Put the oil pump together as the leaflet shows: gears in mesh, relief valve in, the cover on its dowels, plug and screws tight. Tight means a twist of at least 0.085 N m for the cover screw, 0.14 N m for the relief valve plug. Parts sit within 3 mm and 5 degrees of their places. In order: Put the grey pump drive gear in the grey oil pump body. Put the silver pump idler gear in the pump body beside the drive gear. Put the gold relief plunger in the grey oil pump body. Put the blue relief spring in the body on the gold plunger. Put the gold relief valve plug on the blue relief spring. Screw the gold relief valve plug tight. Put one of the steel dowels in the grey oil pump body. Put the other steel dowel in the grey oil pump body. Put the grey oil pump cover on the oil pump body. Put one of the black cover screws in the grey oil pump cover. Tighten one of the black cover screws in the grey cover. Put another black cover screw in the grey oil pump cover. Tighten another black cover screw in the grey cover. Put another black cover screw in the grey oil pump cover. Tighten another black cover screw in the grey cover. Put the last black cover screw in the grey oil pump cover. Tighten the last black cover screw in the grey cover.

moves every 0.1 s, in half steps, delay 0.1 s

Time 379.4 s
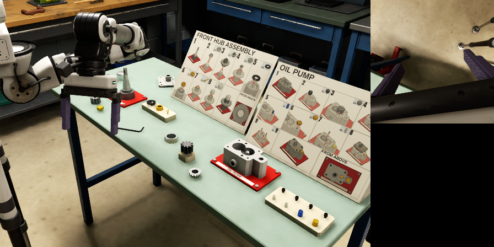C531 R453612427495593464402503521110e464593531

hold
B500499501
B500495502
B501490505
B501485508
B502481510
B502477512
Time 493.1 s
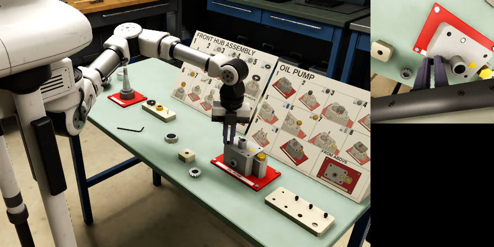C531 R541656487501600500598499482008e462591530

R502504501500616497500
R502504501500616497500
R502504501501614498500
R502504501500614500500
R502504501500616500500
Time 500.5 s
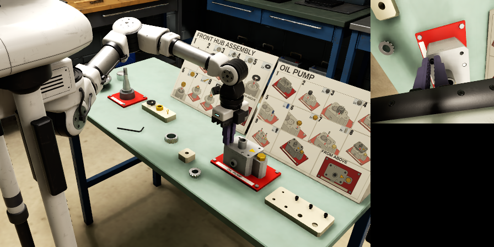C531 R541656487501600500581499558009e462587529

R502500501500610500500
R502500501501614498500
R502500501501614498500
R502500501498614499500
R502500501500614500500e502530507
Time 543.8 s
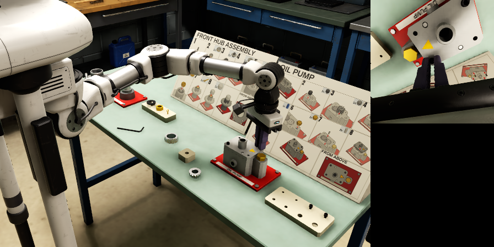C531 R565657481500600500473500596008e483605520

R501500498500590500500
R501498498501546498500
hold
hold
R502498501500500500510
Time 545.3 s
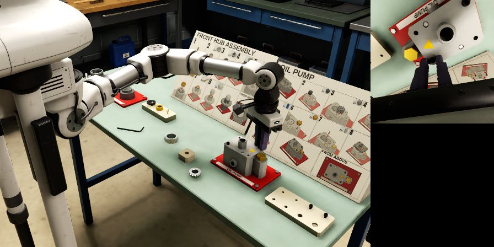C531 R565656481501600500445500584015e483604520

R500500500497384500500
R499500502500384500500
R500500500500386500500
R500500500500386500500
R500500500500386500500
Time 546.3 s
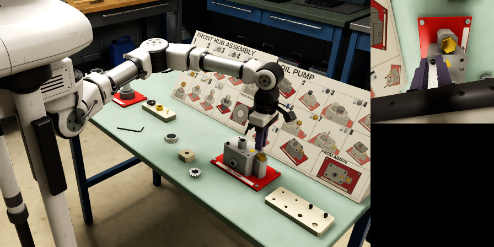C531 R565657481501600500461500408015e483598520

R500500500499386502500e502492497
R500500500500384500500
R500500500500384500500
R500498500500386500500
R500500500500386500500
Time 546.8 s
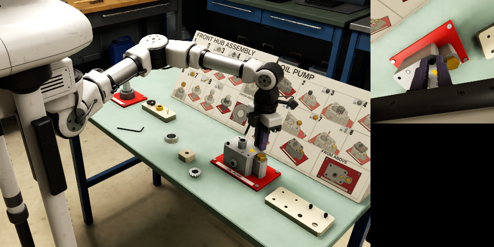C531 R565657481501600500551499414015e483596519

R500500500500386500500
R500500500500386500500
R500500500500386500500e504490495
R501500498500386500500
R500500500499386502500
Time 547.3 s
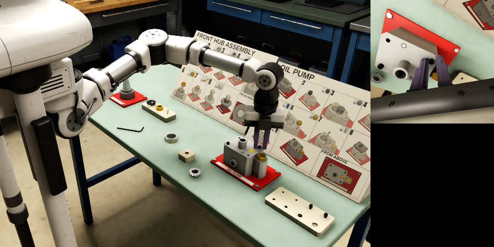C531 R565656481501600500600499499015e482592518

R500500500499386502500
R500500500500392500500
R500500500500430500500
hold
R500500500500496500500
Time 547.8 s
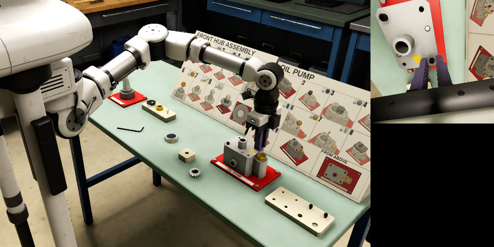C531 R565657481501600500568500573015e482588517

R500500500500500500484
hold
hold
hold
hold
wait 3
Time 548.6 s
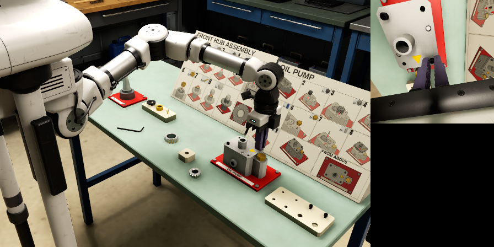C531 R565657481501600500568500573009e482588517

R500500500500508500500
R500500500500546500500
R500500500500588500500
R502500501500610500500
R502500501501614498500
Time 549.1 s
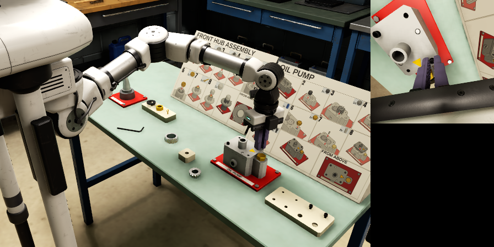C531 R565657481501600500592500539009e483589518

R502500501501614498500
R502500501501614498500
R503500502498614499500
R503500502498614499500
R504500501500614497500
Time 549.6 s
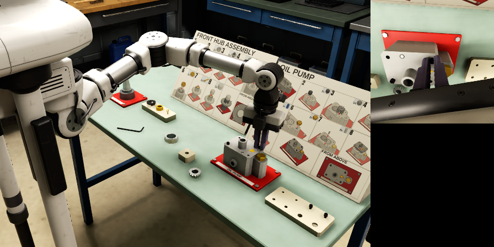C531 R564657481500600499574500433009e483595519

R504500501501614498500
R504500501500614497500
R504500501500614497500
R506500499500614497500
R506500499500616497500
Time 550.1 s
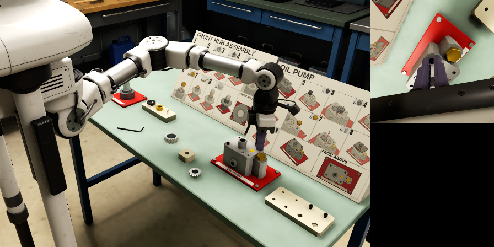C531 R564657481500600500491500400009e483597520

R506500499500616497500
R506500499500614497500e500518503
R506500499500614497500
R504500498500614497500
R504500498501614498500
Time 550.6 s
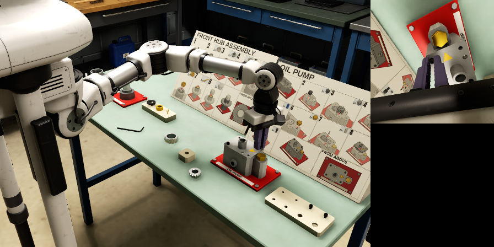C531 R564657482501600500406501466009e483602520

R504500498500614500500
R504500498500616500500
R502500497498616499500
R502500497498614499500
R502500497500614500500
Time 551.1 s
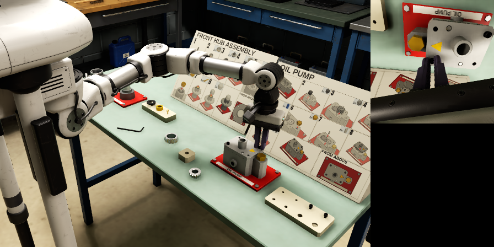C531 R565657482501600500423501563009e483603520

R502500497501614498500
R501500498501614498500
R501500498500616500500
R501500498500608500500
R501500498500568500500
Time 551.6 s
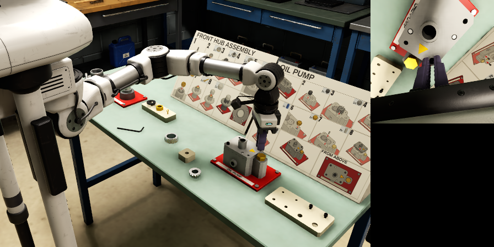C531 R565657481501600500504500600008e483605520

R500498500500526500500
hold
hold
R500498500500500500510
R500498500500500500507
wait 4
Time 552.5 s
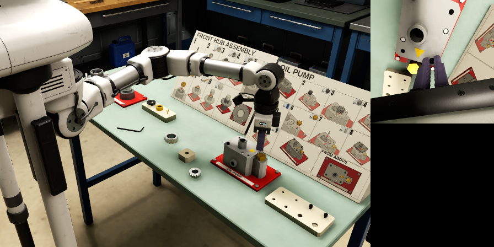C531 R565657481501600500525500597011e484605520

hold
hold
R500502500500492500500
R500502500500454500500e499508502
R500500500500414500500
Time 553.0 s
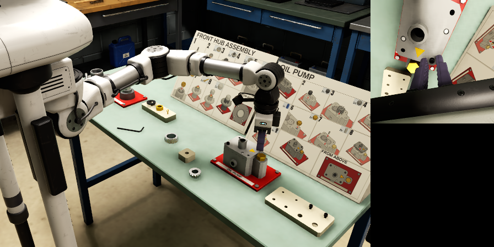C531 R565657481501600500519500598015e484605520

R500500500500392500500
R502500501500386500500
R500500500498384499500
R500500500498384499500
R500500500500386500500
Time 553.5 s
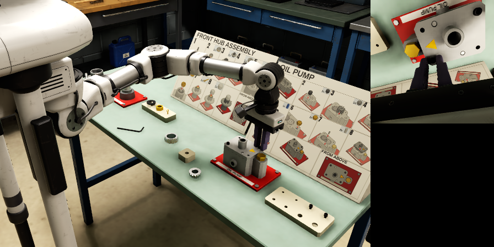C531 R565657481501600500422501563015e483604520

R500500500500386500500
R500500500500386500500
R500500500499386502500
R500500500499386502500
R500500500500386500500
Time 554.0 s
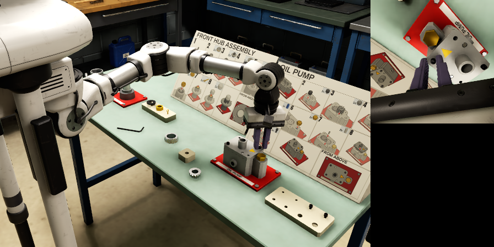C531 R565657481500600500406500466015e483601520

R500500500500386500500
R498500499498386499500
R500500500500386500500
R500500500500384500500e497494500
R500500500500384500500
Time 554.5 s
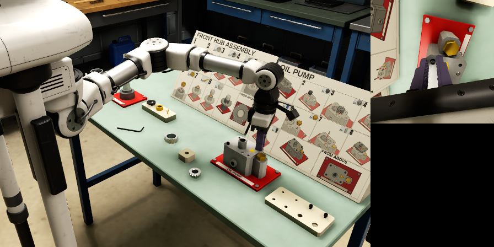C531 R565657481501600500481500402015e483599520

R500500500500386500500
R500500500500386500500
R500500497500386500500
R500500500500386500500
R500500500500386500500
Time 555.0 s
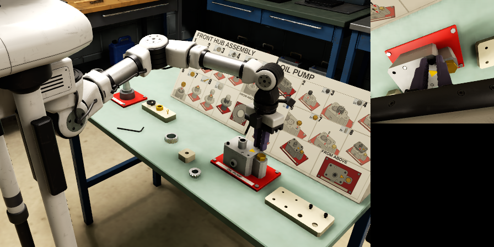C531 R565657481501600500575499433015e483595519

R500500500500386500500
R500500500500386500500
R500500500500386500500
R500500500499386502500
R500500500499386502500e497488498
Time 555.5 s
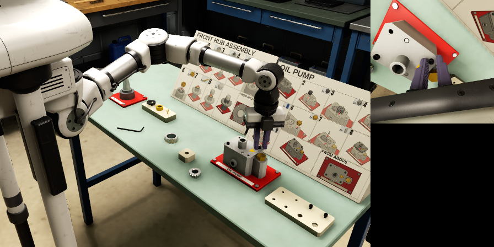C531 R565657481501600500596499530015e483590518

R500500500500392500500
R500500500500430500500
R500500500
R500500500500496500500
R500500500500500500484
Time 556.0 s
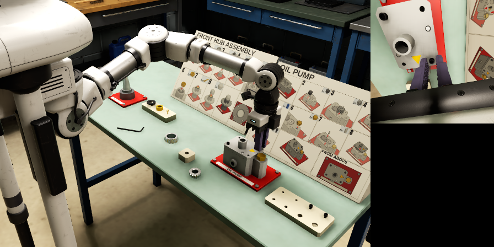C531 R565657481501600500568499573015e483589517

hold
hold
hold
hold
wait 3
R500500500500508500500
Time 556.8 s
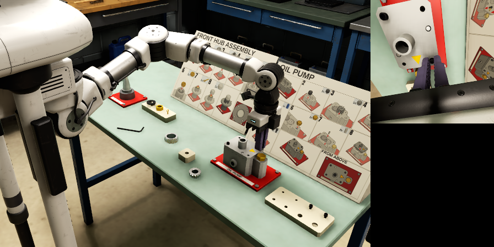C531 R565657481501600500568500573009e483589517

R500500500500546500500
R500500500500588500500
R502500501501610498500
R502500501501614498500
R502500501500614500500
